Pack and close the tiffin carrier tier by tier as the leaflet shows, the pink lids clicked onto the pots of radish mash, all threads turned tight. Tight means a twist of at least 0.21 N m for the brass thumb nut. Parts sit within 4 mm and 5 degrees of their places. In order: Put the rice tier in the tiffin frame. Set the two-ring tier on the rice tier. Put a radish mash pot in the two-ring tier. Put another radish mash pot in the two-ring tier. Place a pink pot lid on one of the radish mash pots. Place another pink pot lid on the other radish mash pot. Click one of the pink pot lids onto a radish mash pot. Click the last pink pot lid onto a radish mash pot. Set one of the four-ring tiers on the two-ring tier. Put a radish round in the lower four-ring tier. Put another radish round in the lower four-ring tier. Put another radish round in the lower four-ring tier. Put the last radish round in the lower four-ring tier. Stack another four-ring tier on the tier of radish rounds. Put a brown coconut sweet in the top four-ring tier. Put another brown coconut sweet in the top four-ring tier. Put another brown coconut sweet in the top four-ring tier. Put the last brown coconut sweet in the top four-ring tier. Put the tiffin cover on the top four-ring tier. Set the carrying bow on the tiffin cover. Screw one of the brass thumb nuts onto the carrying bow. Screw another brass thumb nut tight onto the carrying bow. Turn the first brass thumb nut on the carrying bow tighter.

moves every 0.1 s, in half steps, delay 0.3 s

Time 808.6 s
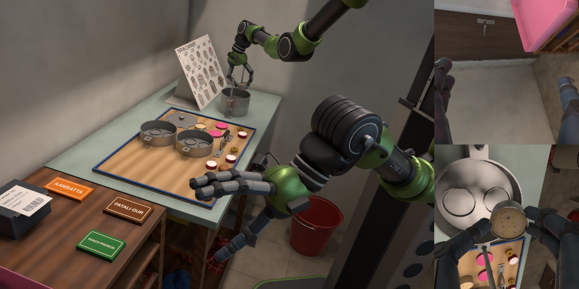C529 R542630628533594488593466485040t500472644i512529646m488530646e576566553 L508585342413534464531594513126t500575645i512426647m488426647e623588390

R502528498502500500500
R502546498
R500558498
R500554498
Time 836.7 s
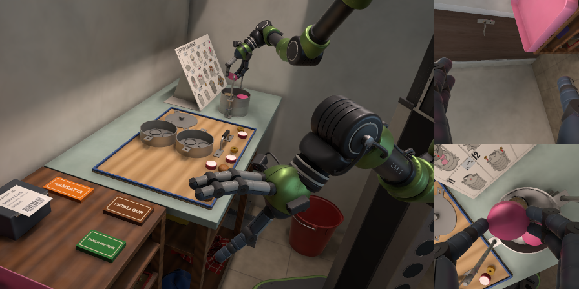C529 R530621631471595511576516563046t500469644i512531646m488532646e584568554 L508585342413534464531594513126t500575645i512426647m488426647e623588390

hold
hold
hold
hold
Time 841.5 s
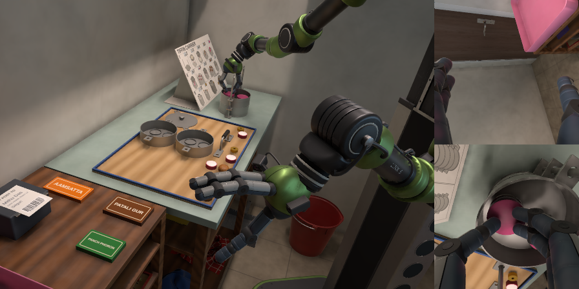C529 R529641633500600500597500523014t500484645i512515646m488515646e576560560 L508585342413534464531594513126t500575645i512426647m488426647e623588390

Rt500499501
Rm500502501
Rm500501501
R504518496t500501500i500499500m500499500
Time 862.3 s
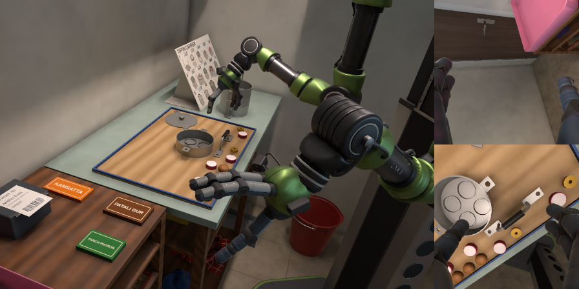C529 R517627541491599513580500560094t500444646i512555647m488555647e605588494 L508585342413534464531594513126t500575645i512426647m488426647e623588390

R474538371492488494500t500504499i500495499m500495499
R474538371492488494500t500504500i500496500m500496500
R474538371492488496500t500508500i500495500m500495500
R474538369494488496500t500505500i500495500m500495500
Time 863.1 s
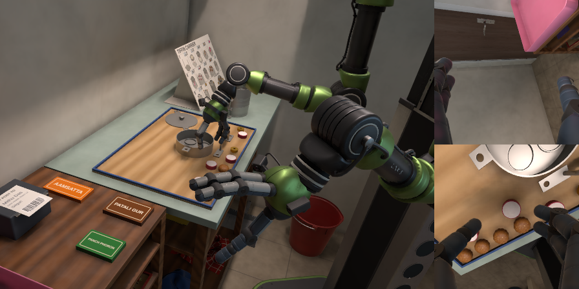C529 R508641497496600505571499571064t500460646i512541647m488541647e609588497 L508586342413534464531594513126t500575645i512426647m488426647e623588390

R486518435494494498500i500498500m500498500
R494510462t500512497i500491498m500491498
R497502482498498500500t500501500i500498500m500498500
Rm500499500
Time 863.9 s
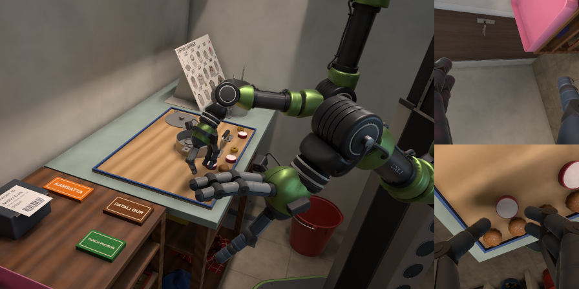C529 R503648473500600500565500576043t500470645i512530646m488530646e600588498 L508585342413534464531594513126t500575645i512426647m488426647e623588390

hold
R500500504
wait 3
R502516500
R504534500
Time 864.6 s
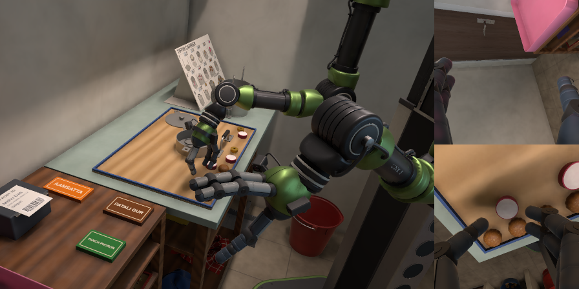C529 R503648473500600500565500576045t500468646i512531647m488531646e600588498 L508585342413534464531594513126t500575645i512426647m488426647e623588390

R504552500
R502558502
R502550502
R502536502
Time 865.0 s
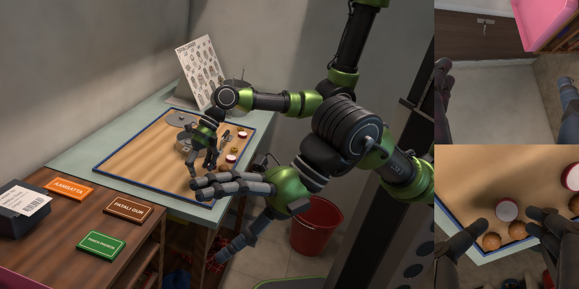C529 R503651473500600500565500576045t500468646i512531647m488531646e600588498 L508586342413534464531594513126t500575645i512426647m488426647e623588390

hold
R502508500
hold
Rt500504500i500496500m500496500
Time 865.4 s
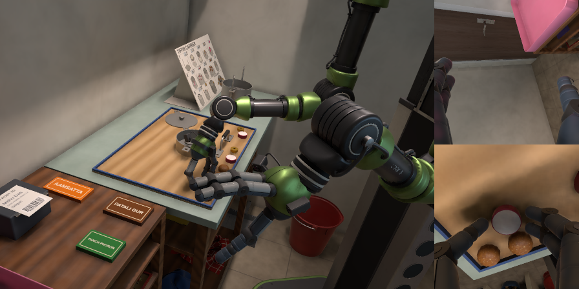C529 R503660473500600500565499576045t500468646i512531647m488531646e599588497 L508586342413534464531594513126t500575645i512426647m488426647e623588390

Rt500511500i500488500m500489500
Rt500504499i500497500m500498500
Rt500502500i500498500m500499500
Rt500503500i500499500m500499500
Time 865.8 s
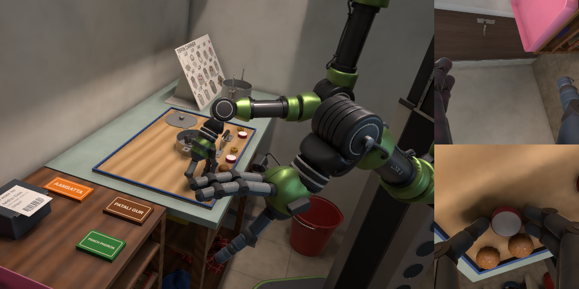C529 R503660473500600500565500576042t500470646i512529647m488529646e599588497 L508585342413534464531594513126t500575645i512426647m488426647e623588390

Rt500507499i500495499m500495499
Rt500509497i500493498m500493498
Rt500509497i500492498m500492498
hold
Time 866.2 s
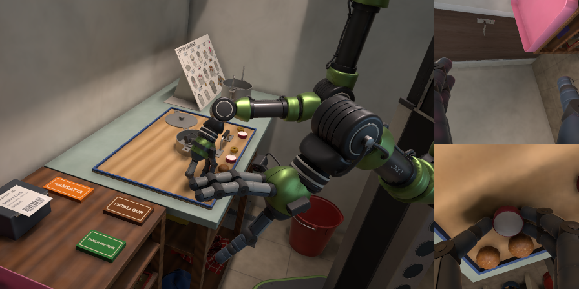C529 R503660473500600500565500576034t500475646i512525647m488526647e599588497 L508586342413534464531594513126t500575645i512426647m488426647e623588390

hold
R502480502
R502462506500502500500
R507446524502506500500
R515440547504512502500
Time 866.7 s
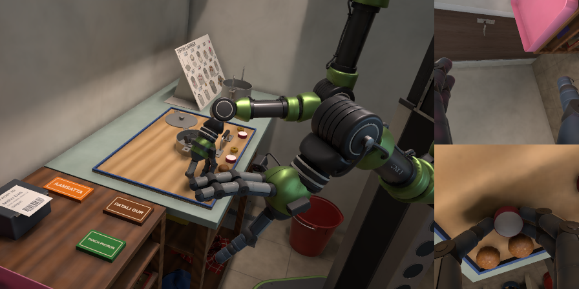C529 R503660473500600500565500576030t500477645i512524646m488525646e599588497 L508586342413534464531594513126t500575645i512426647m488426647e623588390

R523442581508520502500
R528446605510528501500
R531452622512532501500
R532454628514532501500
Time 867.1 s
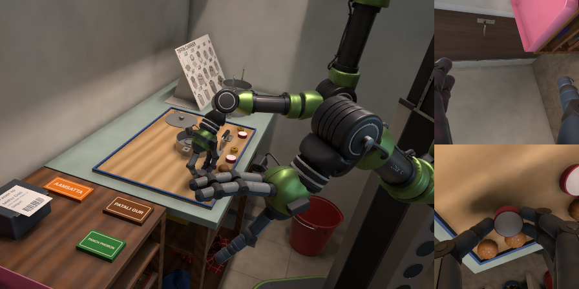C529 R504654475500600501567499575030t500477645i512524646m488525646e602588498 L508586342413534464531594513126t500575645i512426647m488426647e623588390

R534454630514534501500
R534454630516534501500
R534454630516534499500
R534456630516534499500
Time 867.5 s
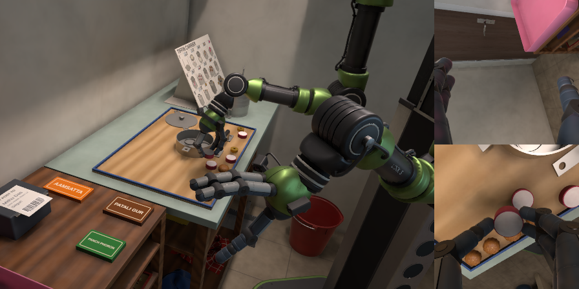C529 R509644495499600507579496562030t500477645i512524646m488525646e609588497 L508585342413534464531594513126t500575645i512426647m488426647e623588390

R534456630514534497500
R534454630514534497500
R532454632516534497500
R532454632516534497500
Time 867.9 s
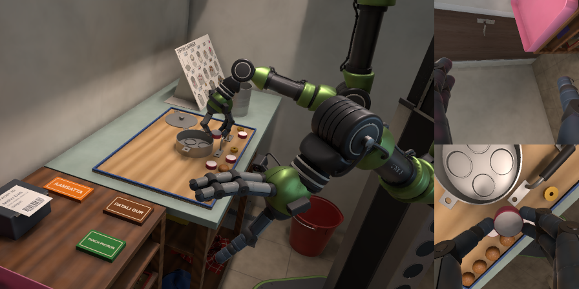C529 R514637517501599515589492545030t500477645i512524646m488525646e612587494 L508586342413534464531594513126t500575645i512426647m488426647e623588390

R532454632516534495500
R532454632514534495500
R532454632514534493500
R532454632514536493500
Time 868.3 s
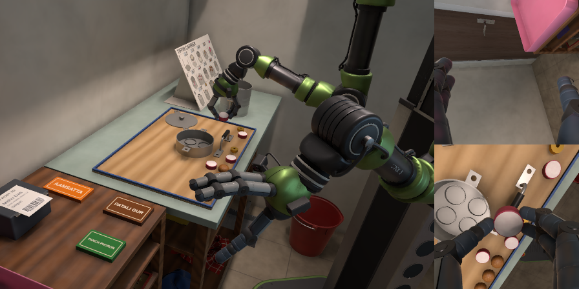C529 R519630536505598521595489528030t500477645i512524646m488525646e609587493 L508585342413534464531594513126t500575645i512426647m488426647e623588390

R532454632514536493500
R532454632514536493500
R532454632514534493500
R532454630513534491500
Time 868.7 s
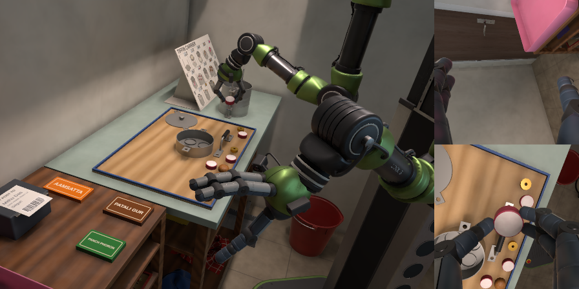C529 R525623558513596526599485508030t500477645i512524646m488525646e601588497 L508585342413534464531594513126t500575645i512426647m488426647e623588390

R532452630512534491500
R532454630512536491500
R532464632512536491500
R532480630512536491500
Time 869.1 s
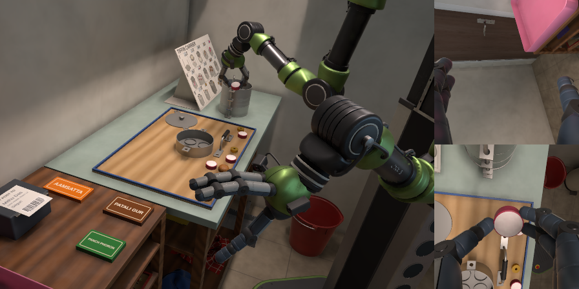C529 R530615581522593529597482486030t500477645i512524646m488525646e592587506 L508585342413534464531594513126t500575645i512426647m488426647e623588390

R532512628509534489500
R531540622509532489500
R529558612508530492500
R524562601508528494500
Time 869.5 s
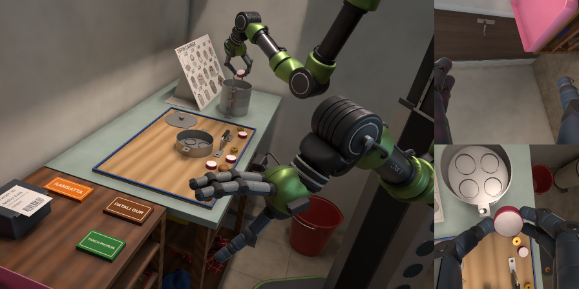C529 R536608606534590528590478463030t500477645i512524646m488525646e583584520 L508585342413534464531594513126t500575645i512426647m488426647e623588390

R521552579508522494500
R515540557506514496500
R510522531504508498500
R505510514
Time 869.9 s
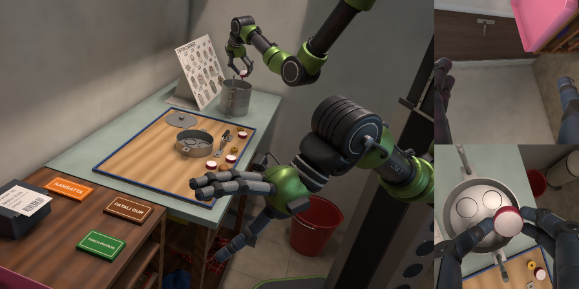C529 R541616625544586524580474446030t500477645i512524646m488525646e578579532 L508585342413534464531594513126t500575645i512426647m488426647e623588390

hold
hold
hold
hold
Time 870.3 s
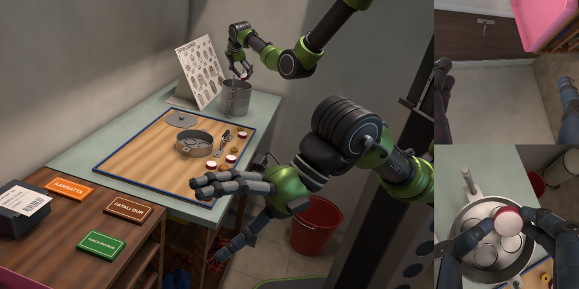C529 R543621633548585523575474440030t500477645i512524646m488525646e576576537 L508585342413534464531594513126t500575645i512426647m488426647e623588390

hold
R502498496
hold
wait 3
R502510500
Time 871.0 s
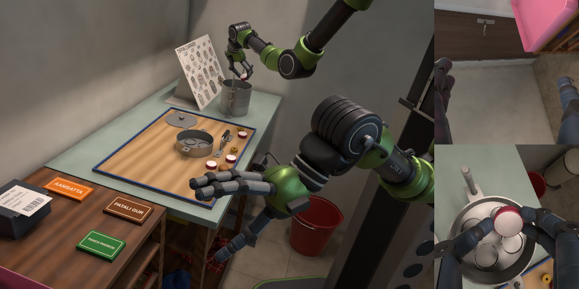C529 R543622633548585523575474440030t500477645i512524646m488525646e576576537 L508585342413534464531594513126t500575645i512426647m488426647e623588390

R502526500
R502544500
R502554500502500500500
R502552500
R502544500
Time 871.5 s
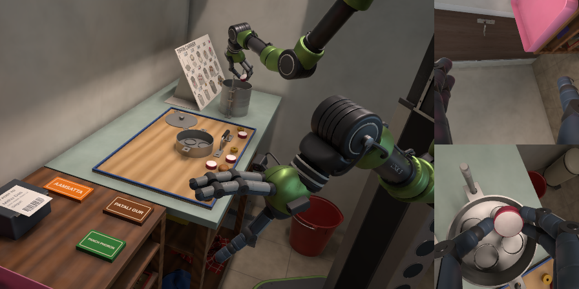C529 R543623633548585523575474440030t500477645i512524646m488525646e576576537 L508585342413534464531594513126t500575645i512426647m488426647e623588390

R502530500
R502520498t500505499i500495499m500494499
Rt500502500i500498500m500498500
Rt500499500i500501500m500501500
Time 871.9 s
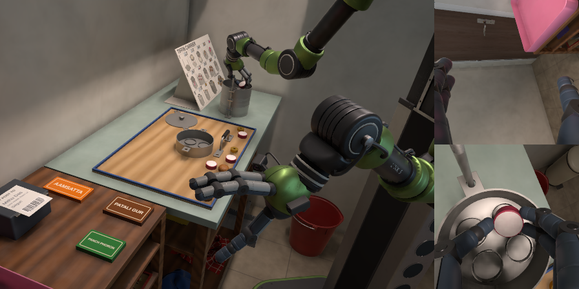C529 R543632633548585523575474439030t500477645i512524646m488525646e576576537 L508585342413534464531594513126t500575645i512426647m488426647e623588390

Rt500498500i500502500m500502500
Rt500498500i500503500m500503500
Ri500502500
hold
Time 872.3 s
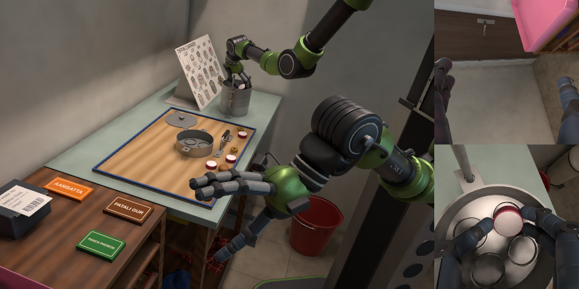C529 R543635633548585524575474439032t500476645i512524647m488526647e576576537 L508585342413534464531594513126t500575645i512426647m488426647e623588390

Rt500498500m500499500
Rm500499500
hold
Rt500498500
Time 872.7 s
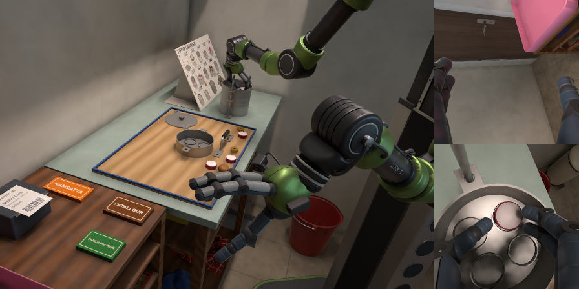C529 R543635633548585524575474439036t500474645i512527647m488528647e576576537 L508585342413534464531594513126t500575645i512426647m488426647e623588390

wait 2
R502480498t500494500i500504500m500503500
R502460494500498502500t500493500
R497434476498492502500t500496500m500503500
R493414454496484504500
R488402431494476506500t500501500
R487400411494468508500
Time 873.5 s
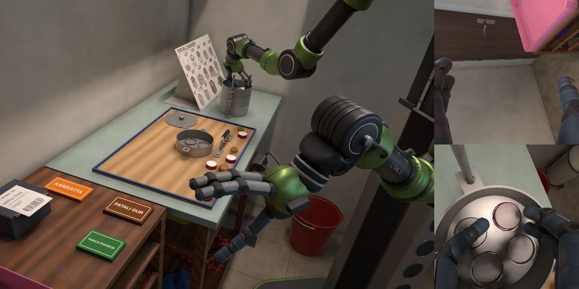C529 R543633633548585524576474440044t500468645i512529647m488529647e576576536 L508585342413534464531594513126t500575645i512426647m488426647e623588390

R484406399492464508500
R481416391490462509500
R479446385488460509500
R479480379488460509500
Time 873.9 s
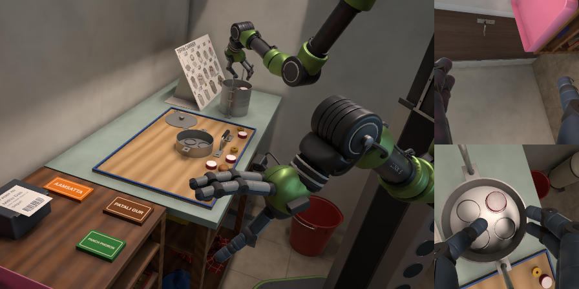C529 R541620625543586527582476448046t500467645i512531647m488531647e580580529 L508585342413534464531594513126t500575645i512426647m488426647e623588390

R479512375487458509500
R478534371487456509500
R476544369487456509500
R476550369484456507500
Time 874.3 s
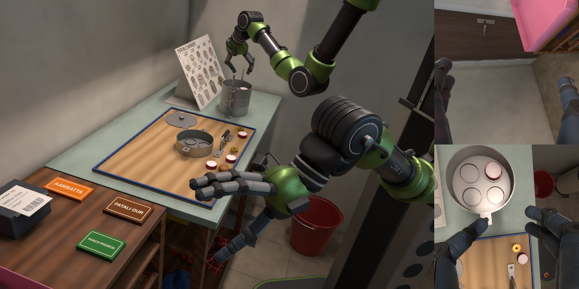C529 R536608605530590531593479472046t500468645i512531647m488531647e585584518 L508585342413534464531594513126t500575645i512426647m488426647e623588390

R476550369484456507500
R476552369484454507500
R476550371484454507500
R474550371484456505500
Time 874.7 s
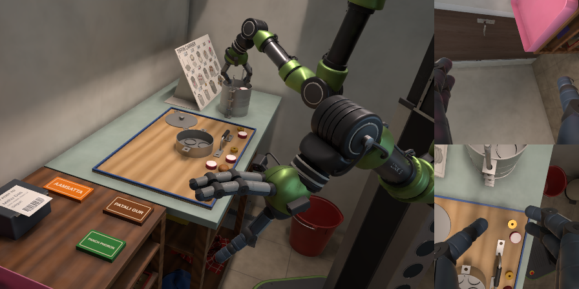C529 R532613586519593531598482494046t500468645i512531647m488531647e594587505 L508585342413534464531594513126t500575645i512426647m488426647e623588390

R474550371482456503500
R474552371482456503500
R474552371482456503500
R474552371482456501500
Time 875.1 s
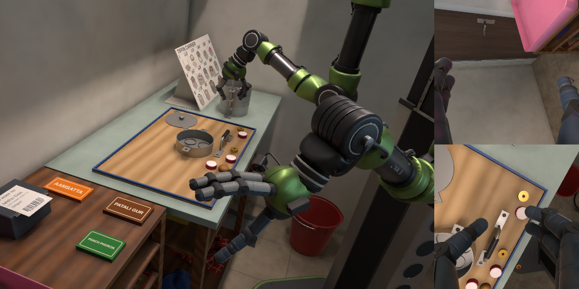C529 R527623561507596526596486525046t500468645i512531647m488531647e602588496 L508585342413534464531594513126t500575645i512426647m488426647e623588390

R474550373482456501500
R474552373482456499500
R474552373482458499500
R474552373484458497500
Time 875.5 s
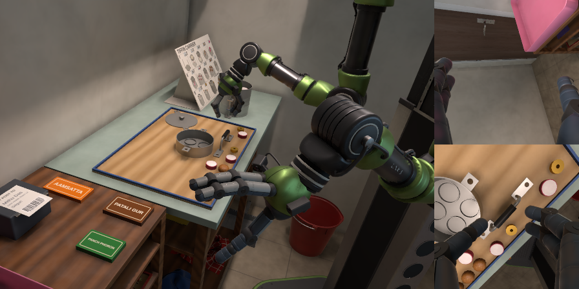C529 R522632540501598518586490549046t500468645i512531647m488531647e609587493 L508585342413534464531594513126t500575645i512426647m488426647e623588390

R475548377484460497500
R475544387486462497500
R481536409488470497500
R486526435490478497500
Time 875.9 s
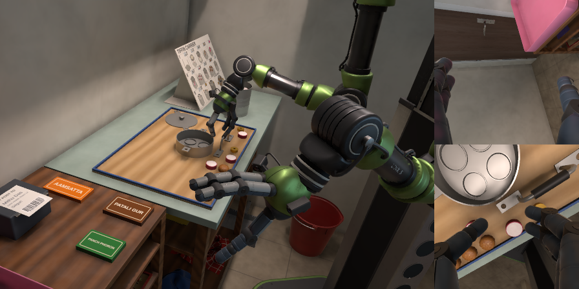C529 R517640518499600509571495570046t500468645i512531647m488531647e611587494 L508585342413534464531594513126t500575645i512426647m488426647e623588390

R492516462
R497506482496494500500
hold
hold
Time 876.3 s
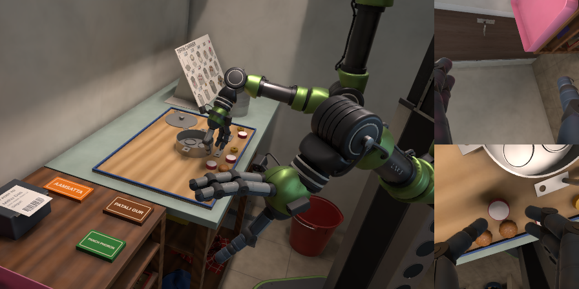C529 R513647502500600502557498582046t500468645i512531647m488531647e608588496 L508586342413534464531594513126t500575645i512426647m488426647e623588390

hold
hold
hold
R500500502
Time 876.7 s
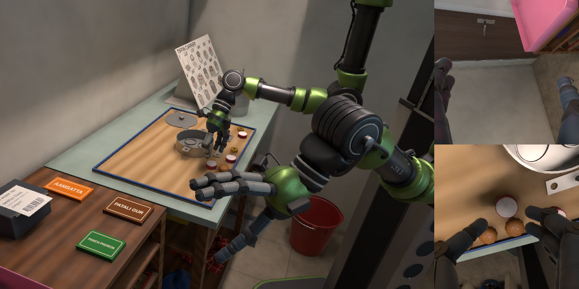C529 R513648499500600500554500584046t500468645i512531647m488531647e607588496 L508585342413534464531594513126t500575645i512426647m488426647e623588390

hold
R500498502
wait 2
R502516502
R500534502
R500552502
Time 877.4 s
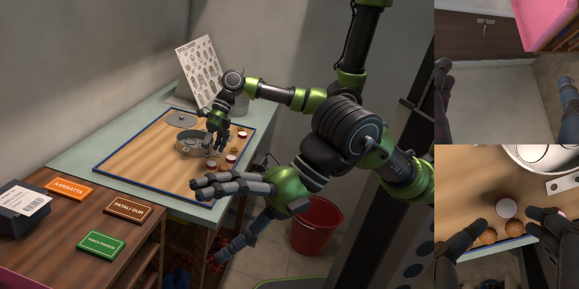C529 R512648499500600500554500584046t500468645i512531647m488531647e607588496 L508585342413534464531594513126t500575645i512426647m488426647e623588390

R502558500
R502550500
R502536500
R502520500
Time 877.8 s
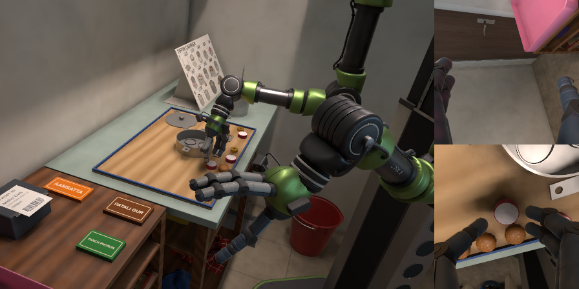C529 R512654500500600500554500584046t500468645i512531647m488531647e606588497 L508585342413534464531594513126t500575645i512426647m488426647e623588390

hold
hold
Rt500504500i500495500m500496500
Rt500511500i500489500m500489500
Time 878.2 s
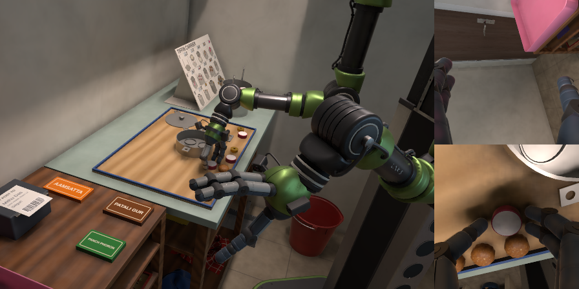C529 R512660500500600500554500584046t500468645i512531647m488531647e605588497 L508585342413534464531594513126t500575645i512426647m488426647e623588390

Rt500503500i500499500m500499500
Rt500504499i500496499m500496499
Rt500506498i500495498m500495498
Rt500509498i500492498m500492498
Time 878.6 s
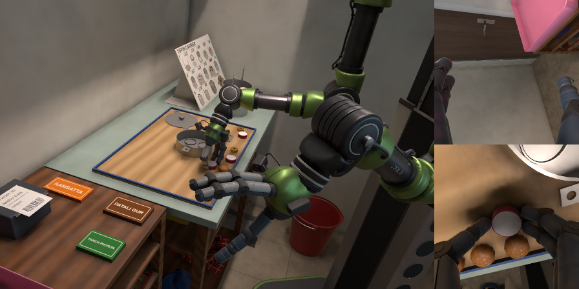C529 R512660500500600500554500584034t500474645i512525647m488525647e605588497 L508585342413534464531594513126t500575645i512426647m488426647e623588390

hold
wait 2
R502480502
R502462506
R506444526502502502500
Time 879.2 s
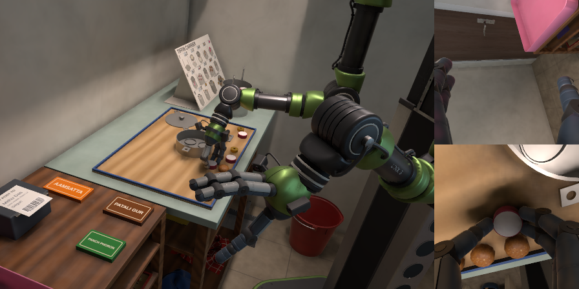C529 R512660500500600500554500584030t500476645i512523646m488524646e605588497 L508585342413534464531594513126t500575645i512426647m488426647e623588390

R509434550506504502500
R515434581508508504500
R518438605512510505500
R521442619512512505500
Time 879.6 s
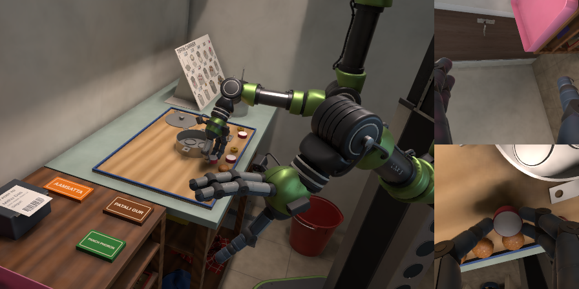C529 R513654502499600501555500584030t500476645i512523646m488524646e606588496 L508586342413534464531594513126t500575645i512426647m488426647e623588390

R521444625514512505500
R522444627514512505500
R522444629516512505500
R522444629516512505500
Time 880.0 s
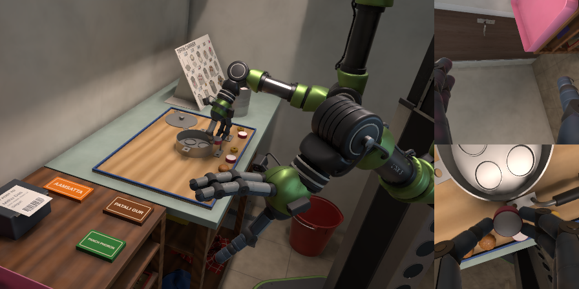C529 R515643519497600507560497580030t500476645i512523646m488524646e607588495 L508585342413534464531594513126t500575645i512426647m488426647e623588390

R524444629516510505500
R522444629516508505500
R522444629516506505500
R522444629516506505500
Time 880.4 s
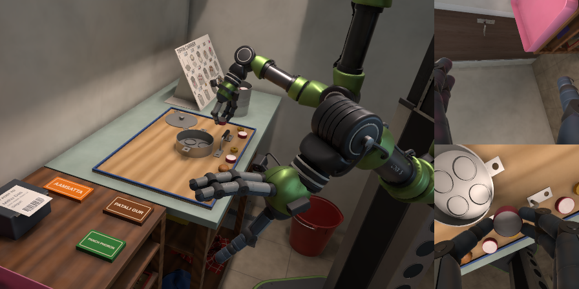C529 R519634541494599515565492575030t500476645i512523646m488524646e604588495 L508586342413534464531594513126t500575645i512426647m488426647e623588390

R524444627516504505500
R524444627516502505500
R524442627514502505500
R524442627514500505500
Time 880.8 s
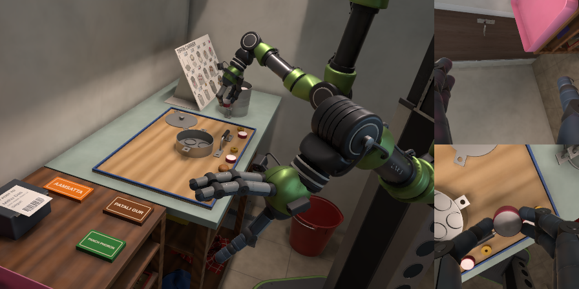C529 R522625563491597524568488572030t500476645i512523646m488524646e598588500 L508585342413534464531594513126t500575645i512426647m488426647e623588390

R524444627514498503500
R524444627516496503500
R522446629516496505500
R524456629514494505500
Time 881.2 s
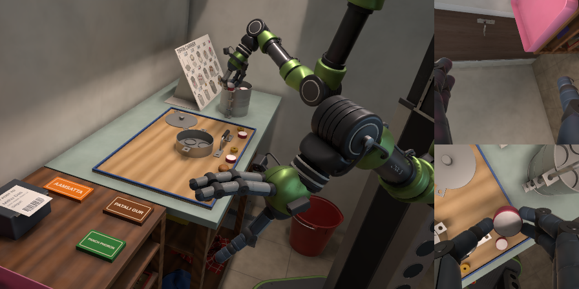C529 R526616584488594532569485571030t500476645i512523646m488524646e592587510 L508585342413534464531594513126t500575645i512426647m488426647e623588390

R524474629514494507500
R523508623514492507500
R523540617514492507500
R520562607512492505500
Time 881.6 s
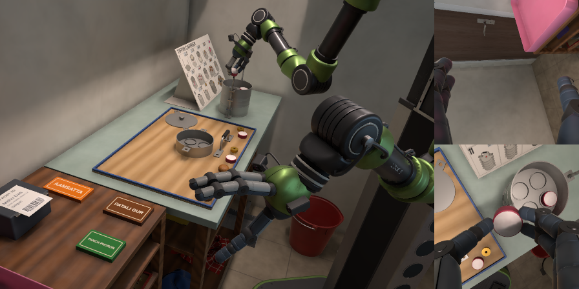C529 R529608606485591539567480571030t500476645i512523646m488524646e587583523 L508585342413534464531594513126t500575645i512426647m488426647e623588390

R520568597512492505500
R517558575510494503500
R513544553508494504500
R508524528
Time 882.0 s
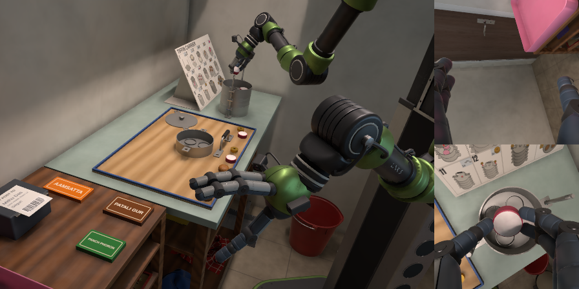C529 R533614626480587545565478573030t500476645i512523646m488524646e586579534 L508585342413534464531594513126t500575645i512426647m488426647e623588390

hold
hold
hold
hold
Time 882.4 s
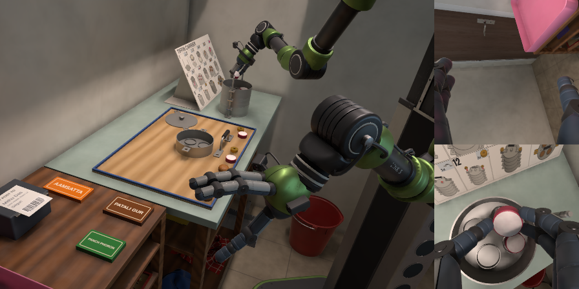C529 R534621635477585547563476574030t500476645i512523646m488524646e586576540 L508585342413534464531594513126t500575645i512426647m488426647e623588390

hold
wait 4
R502510496
R502524496
R502544496
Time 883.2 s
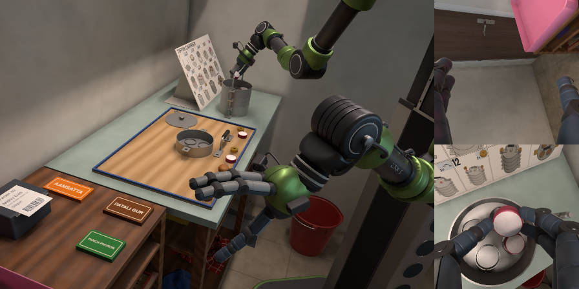C529 R534622636477585548563476574030t500476645i512523646m488524646e586576540 L508585342413534464531594513126t500575645i512426647m488426647e623588390

R502554498
R502552498
R502542498
R502530498
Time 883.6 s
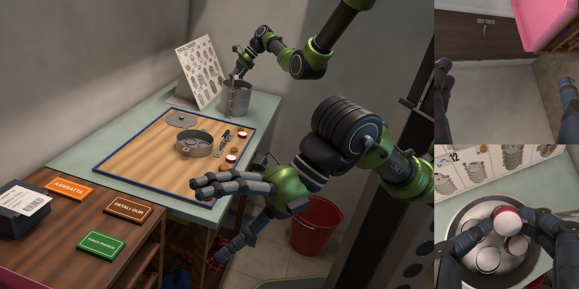C529 R534627635477585548563476574030t500476645i512523646m488524646e586577540 L508585342413534464531594513126t500575645i512426647m488426647e623588390

R502520498t500505498i500496499m500496499
Rt500502500i500499500m500498500
Rt500499500i500501500m500501500
Rt500498500i500502500m500502500
